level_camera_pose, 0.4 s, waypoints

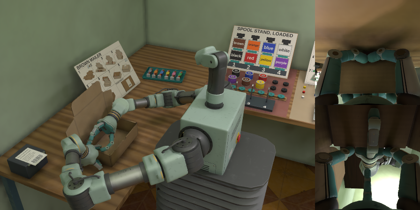R -289 911 1118, -43 26 -86, 73 -45 -51, 69, tips 0 -40 146, 35 26 146, -38 22 147. L -285 1010 1114, 25 82 52, -96 28 1, 7, tips 0 9 125, 6 -4 123, -15 -11 132. Base. Camera 1817, -1 54 84, 100 1 0
R428728530457526414573455449069t500500500i500500500m500500500 L429752528525582552404528501007t500500500i500500500m500500500 B500500500

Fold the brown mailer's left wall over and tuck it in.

R428732529458528414572452449075t500492501i505493500m499500500 L429755528525582552404529501000t500490495i486508491m525516476
